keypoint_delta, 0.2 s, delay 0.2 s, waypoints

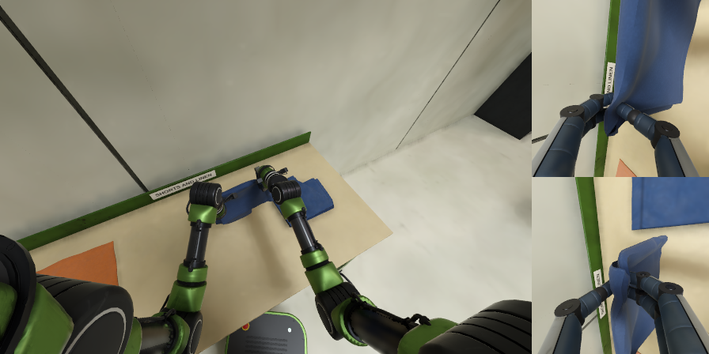R -25 725 531, -27 84 48, 44 55 -71, 4, tips 0 -11 144, 12 10 145, -12 9 146. L -204 725 438, -26 69 67, 36 72 -60, 3, tips 0 3 142, 12 -14 149, -12 -20 145. Base. Head 4 53. Camera 1837, 0 80 60, 100 0 0

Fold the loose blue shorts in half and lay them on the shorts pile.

R501480555502500500498496507t500523488i500485493m500480490 L501479555498496505502502500t500482489i500529486m500509497 B500501500
